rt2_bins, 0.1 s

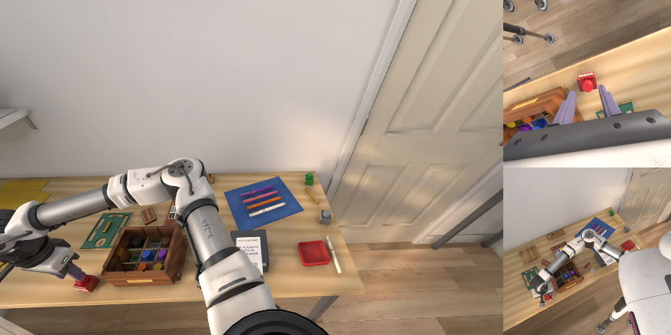R 301 553 93, 0 0 -100, -19 98 0, 42. Base. Camera 251 25 654, 72 22 -65, 30 -96 0

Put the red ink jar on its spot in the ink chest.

0 129 128 123 128 128 127 158 128 128 128
